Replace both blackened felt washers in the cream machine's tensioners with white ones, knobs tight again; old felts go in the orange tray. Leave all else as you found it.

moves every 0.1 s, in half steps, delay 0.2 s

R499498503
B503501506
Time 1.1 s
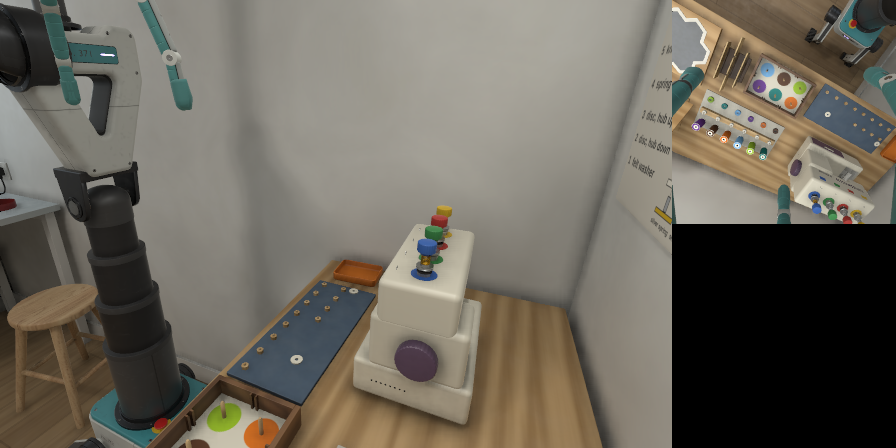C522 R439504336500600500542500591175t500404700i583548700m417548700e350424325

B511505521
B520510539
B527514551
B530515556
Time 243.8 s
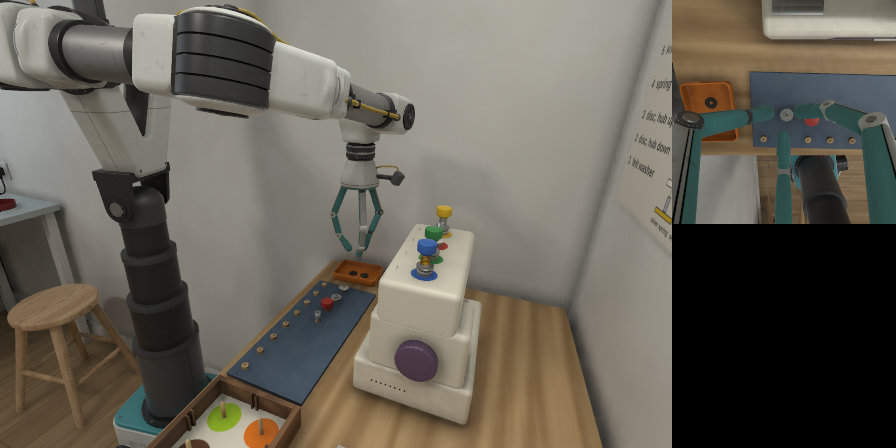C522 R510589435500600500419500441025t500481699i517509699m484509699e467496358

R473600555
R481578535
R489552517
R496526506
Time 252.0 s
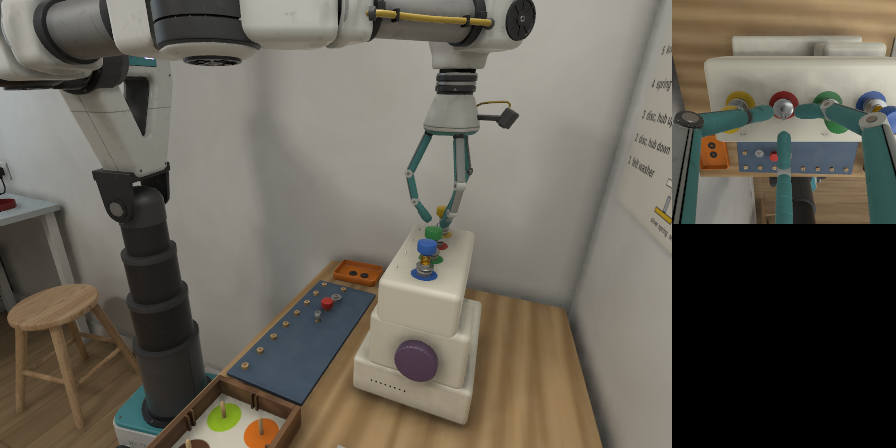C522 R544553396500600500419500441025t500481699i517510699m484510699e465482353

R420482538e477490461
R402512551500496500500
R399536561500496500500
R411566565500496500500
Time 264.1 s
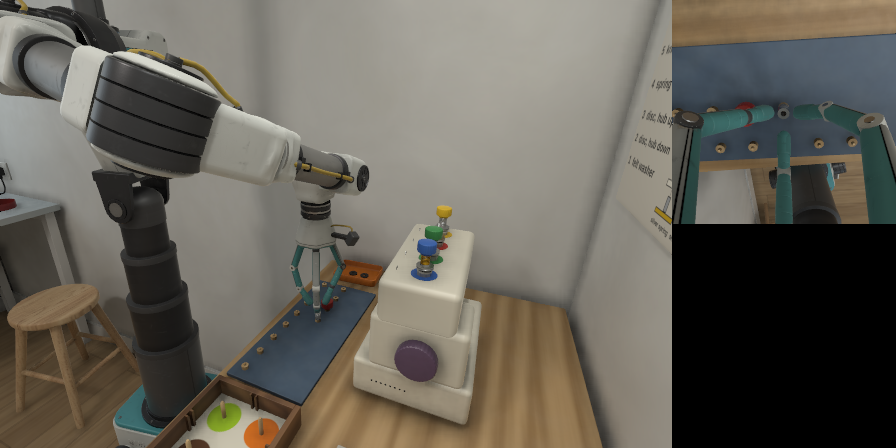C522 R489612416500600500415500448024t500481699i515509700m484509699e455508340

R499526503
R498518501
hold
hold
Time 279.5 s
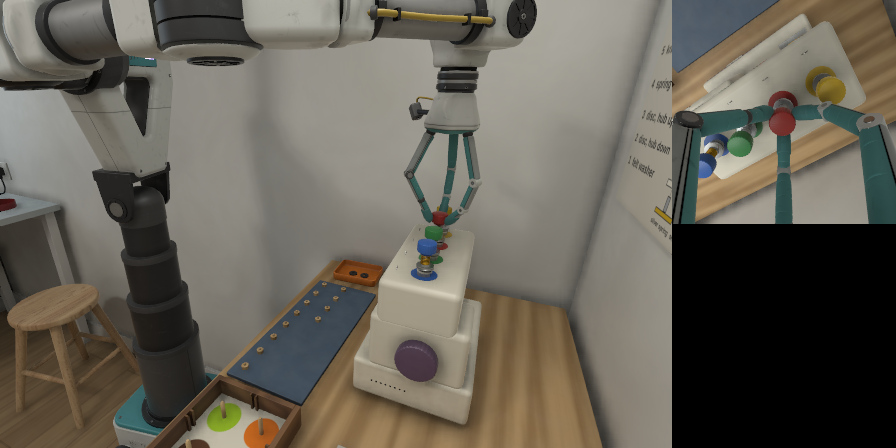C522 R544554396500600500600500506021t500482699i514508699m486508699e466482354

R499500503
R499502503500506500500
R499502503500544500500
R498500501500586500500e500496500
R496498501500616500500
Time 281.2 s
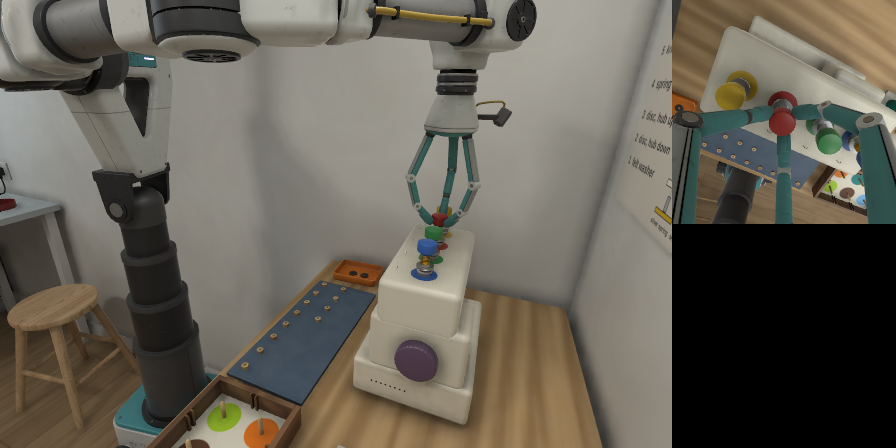C522 R544555396500600500454500411021t500482699i515507699m486508699e465481353

R497498503500630500500
R499498503500630500500
R499500504500632500500
R499498504500632500500
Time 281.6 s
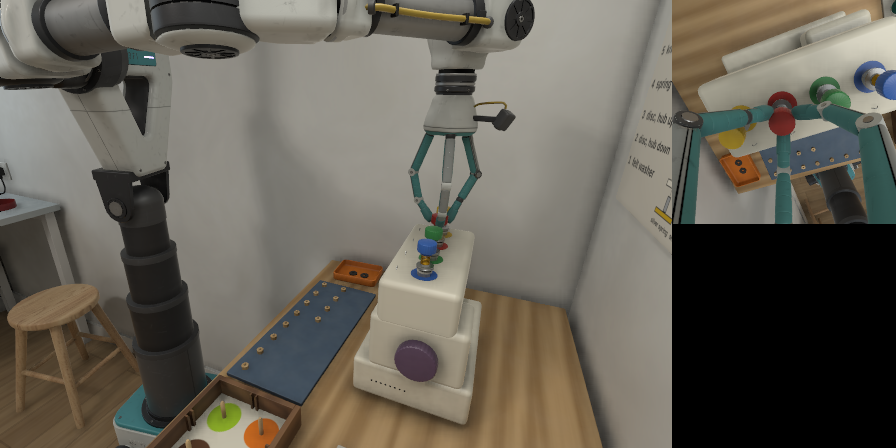C522 R544555396500600500402500480021t500482699i514507699m485508699e465480353

R499498503500630500500
R499498503500630500500
R499500503500630500500
R501500502500630500500e502492506
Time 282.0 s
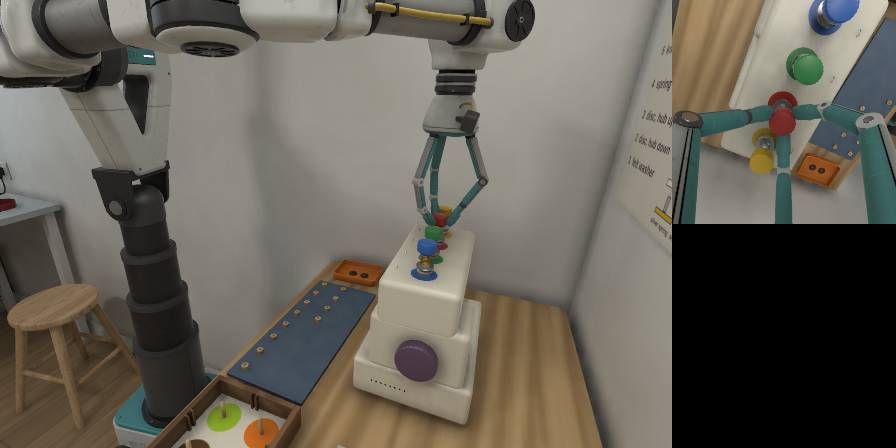C522 R544555396500600500418500557021t500482699i514507699m485508699e465480353

R501498502500630500500
R501498502498630501500
R498498501500630500500
R498498501500630500500
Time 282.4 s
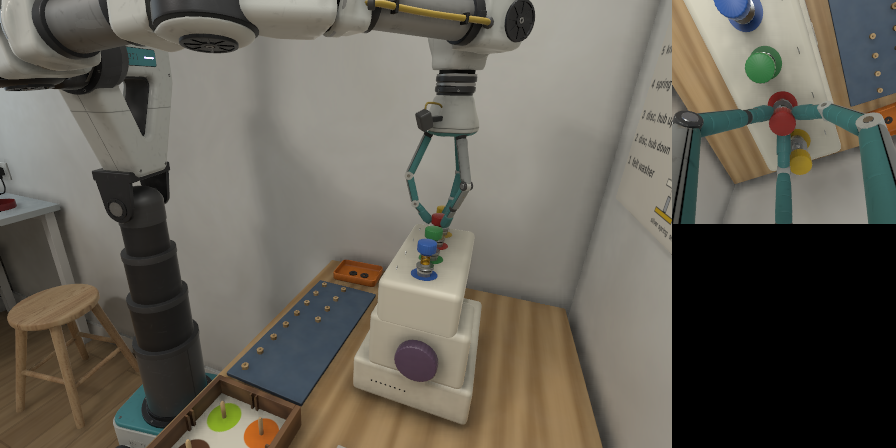C522 R544555396500600501473499596021t500482699i514507699m486508699e465478354

R498498501500624500500i485490494m512488495
R498498501500586500500
R498498501498544501500
hold
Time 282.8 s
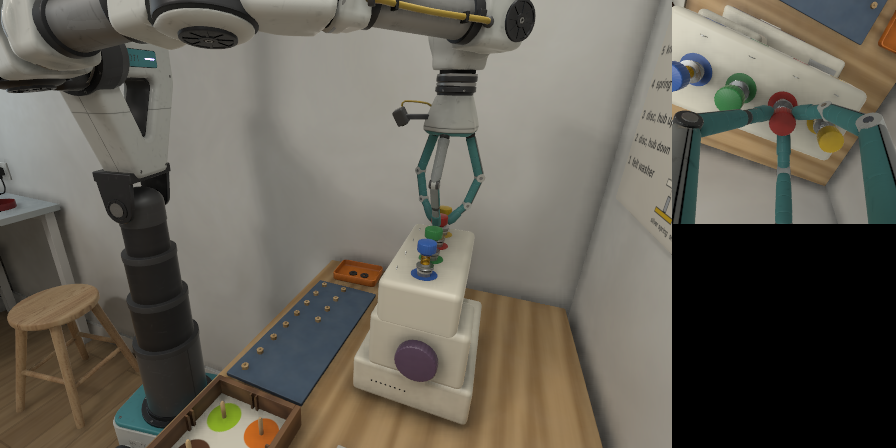C522 R544555396500600501558499582021t500482699i514507699m485508699e465478354

hold
R496498501500500500500
hold
hold
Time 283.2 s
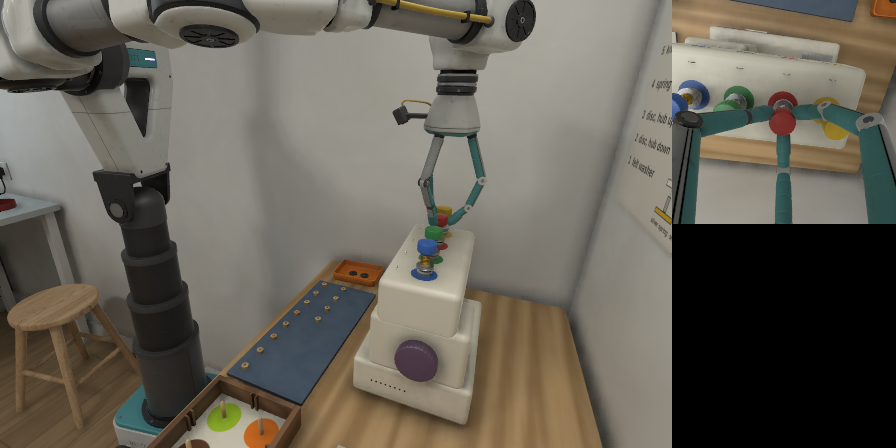C522 R544555396500600500572500569021t500482699i514507699m485508699e465477354

Rt500510497i489492496m509491496
R498500501500492500500t500503499i496497499m503497499
R498500501500452500500t500499500i501500500m499500500
R498498501500410500500t500499500i501500500m499501500
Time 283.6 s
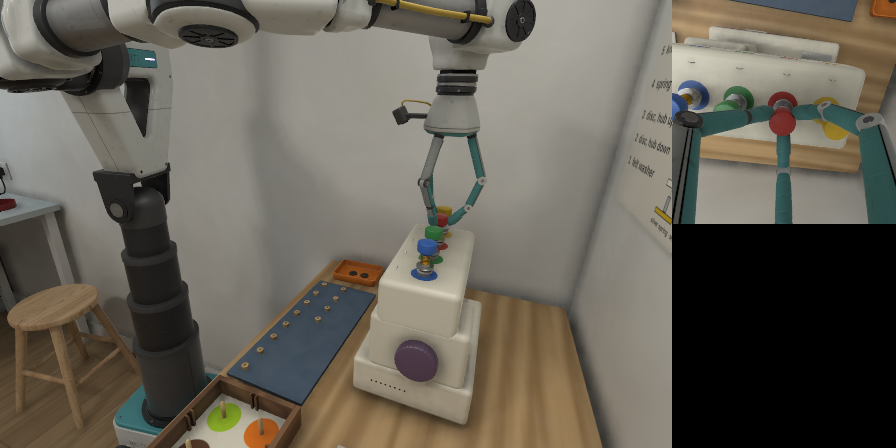C522 R544555396500600500572500569022t500482699i514508699m485508699e465477354

R498498501500378500500t500498500i501500500m499501500
R499498503500368500500t500498500i501500500m498501500
R497498503499364498500t500498500i501500500
R497498503499364498500t500501500i501500499
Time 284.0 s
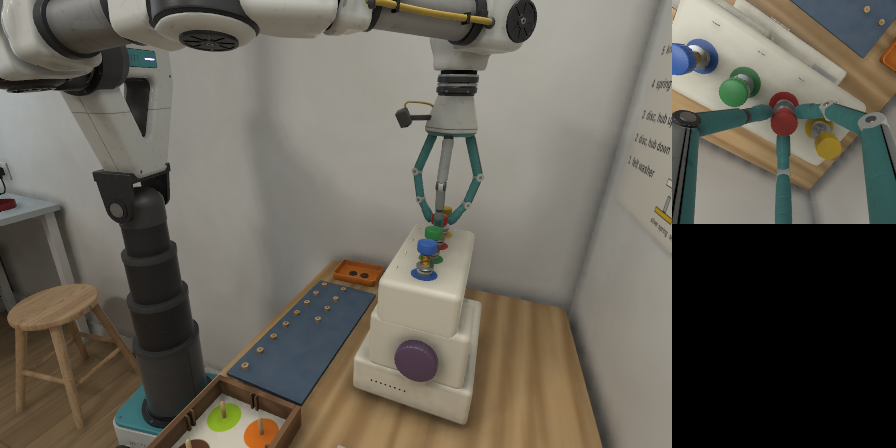C522 R544555396499600501526500596026t500479699i517509700m483509699e465478354

R497498503499364498500t500501500
R499498503500364500500i502501500m499501500
R497498503500364500500t500499500
R497496503500364500500t500498500m499502500
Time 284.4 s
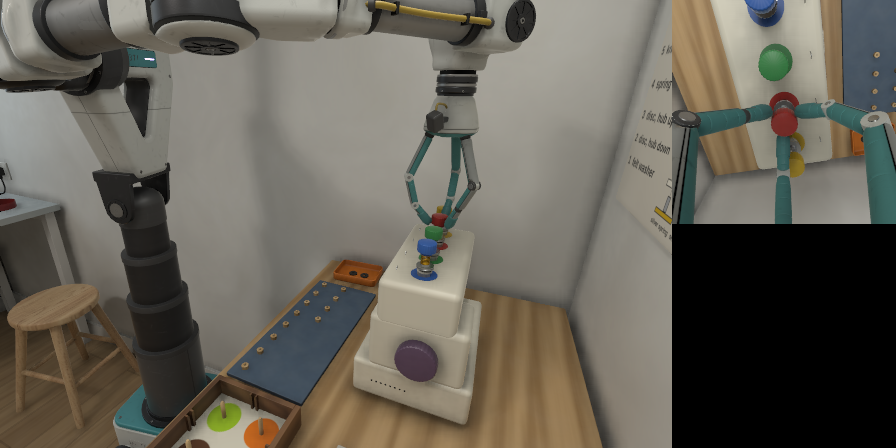C522 R544555396500600500446500584028t500479699i518510699m482509699e465479353

R497496503500364500500i501501500
R499496503499364498500
R499498503499364498500
R499498503499364498500
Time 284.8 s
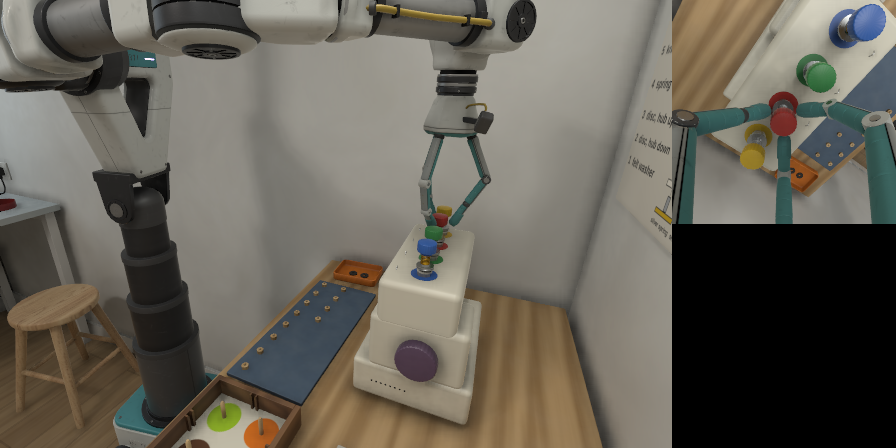C522 R544555396499600500404499527032t500478699i519511699m481511699e465480354

R497498503500364500500
R497498503500364500500
R499498503500364500500e501500502
R499498503500364500500
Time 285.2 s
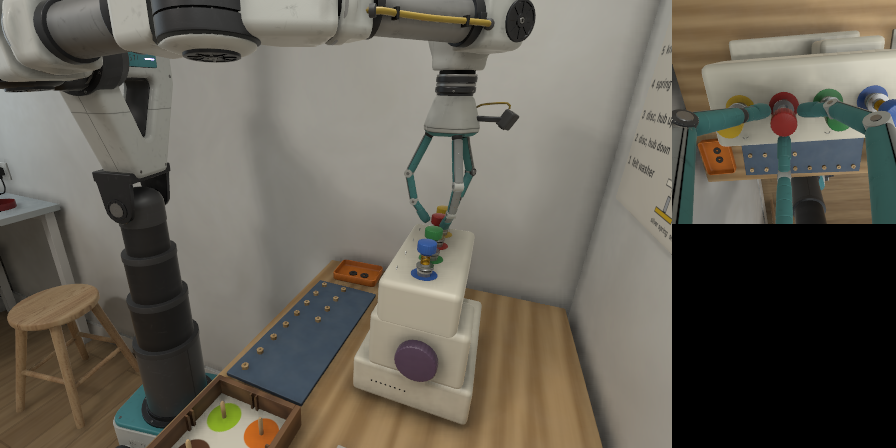C522 R544555396500600500415500447032t500477699i520511699m481512699e465481353

R499498503500364500500
R497500503500362500500
R498498501500364500500
R496496501500364500500
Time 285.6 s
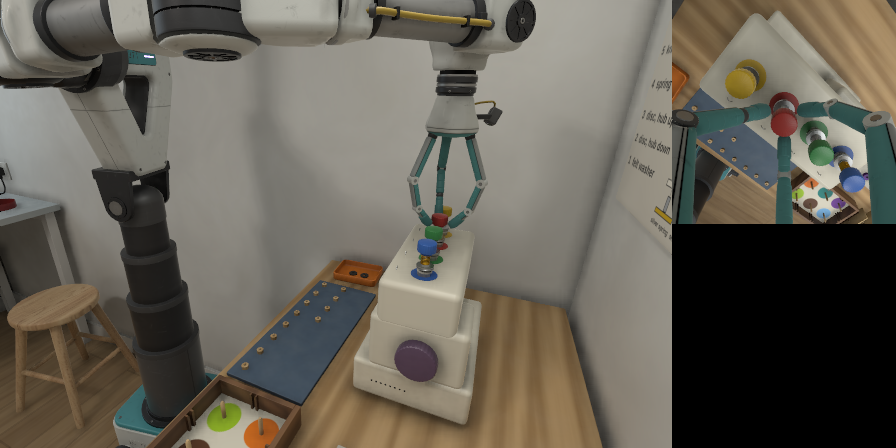C522 R544555396500600500483500402032t500477699i520511699m481512699e465481354

R497496503500364500500
R497496503500364500500t500501500i498499500m502499500
R499498503500364500500t500503500i496498500m504498500
R498498501500372500500
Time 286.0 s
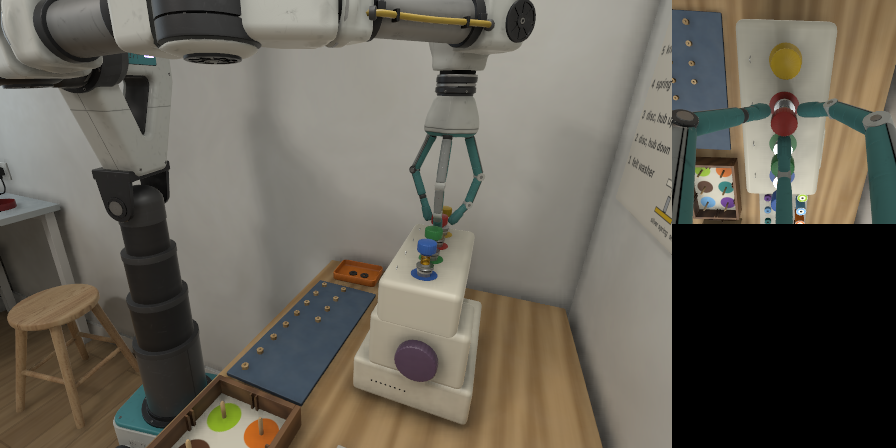C522 R544555396500600500569500428032t500477699i520511699m481512699e465482353

R498498501500410500500t500503500i496498500m504498500
R499496503500462500500t500503500i497498500m503498500
R498498505500532500500t500503501i500499500m500499500
R498498505500588500500t500501500i497498499m503499499
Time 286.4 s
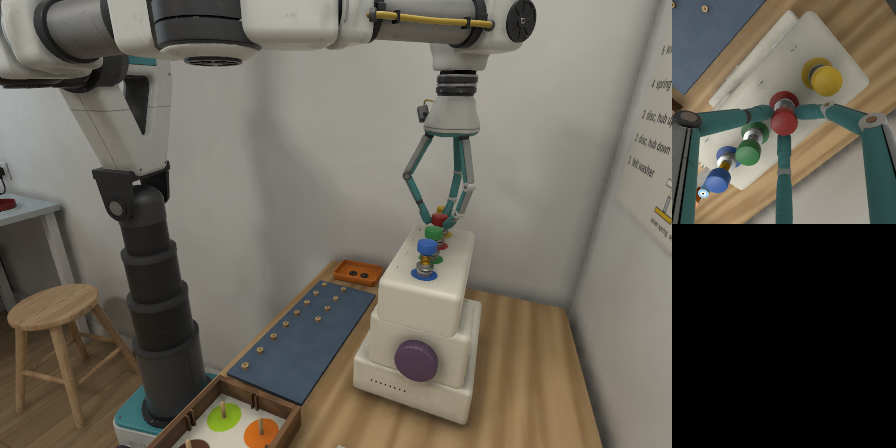C522 R544555396500600500599500488025t500481699i516510700m484509699e465482353

R497498503500622500500t500505498i491494497m509495497
R499498503500634500500t500509496i486493495m514492495
R499498503499636498500i487494496m512492496
R499496503499636498500i487495496
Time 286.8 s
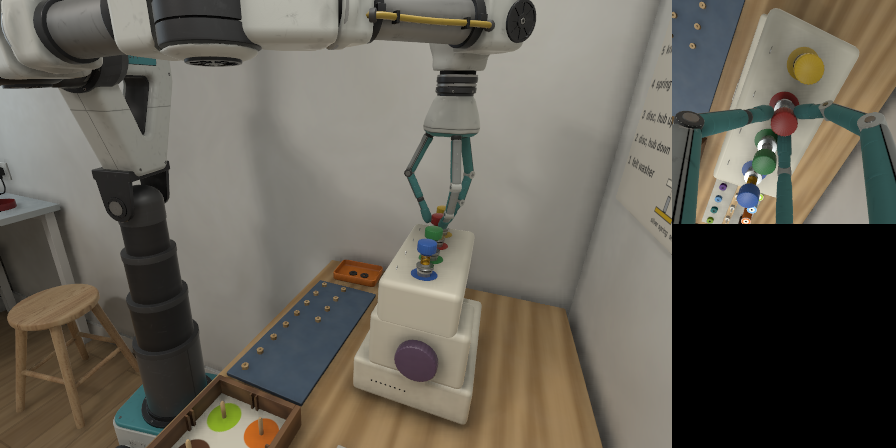C522 R544555396500600500586500449023t500482699i516509700m485509699e465483353

R499496503500636500500t500508498e500494500
R499496503500636500500
R499496503500636500500
R499496503500636500500
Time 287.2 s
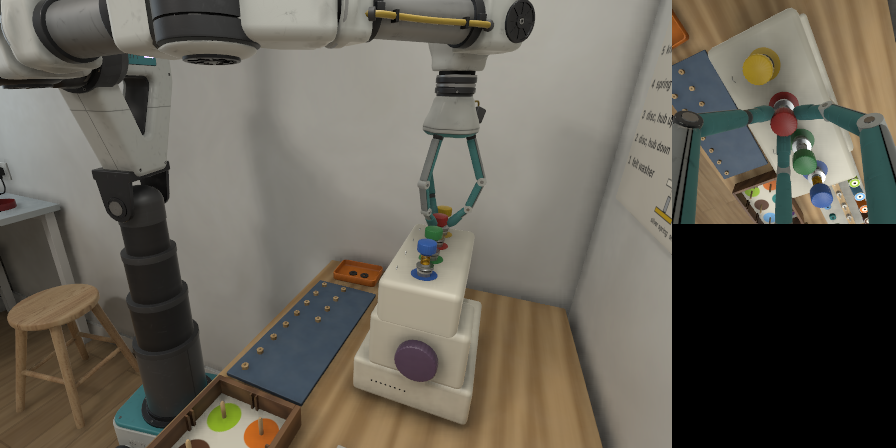C522 R544555396500600500521500402022t500482699i515509699m485508699e465482353

R499498503500636500500
R499498503500636500500
R499496503498636501500
R499496503498636501500
